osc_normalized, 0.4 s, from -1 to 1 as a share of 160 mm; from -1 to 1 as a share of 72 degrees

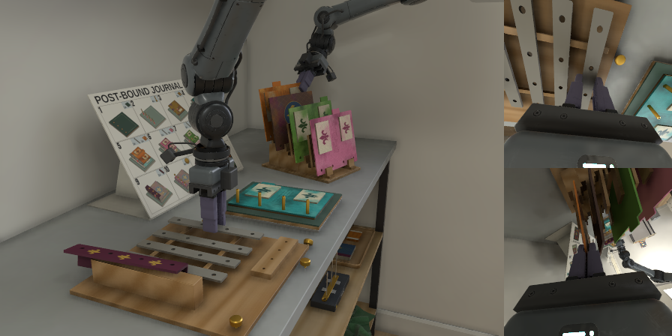R 533 -373 1039, 10 77 -64, -92 31 22, 7. L 490 281 857, 0 0 -100, 0 -100 0, 23. Base. Camera 87 997 1220, 39 -87 -29, -91 -41 -1

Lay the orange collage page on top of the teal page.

[0.118, -0.036, 0.570, 0.000, 0.000, 0.000, 1.00, -0.198, -0.338, 0.205, 0.000, 0.000, 0.000, 0.70, 0.000, 0.000, 0.000]
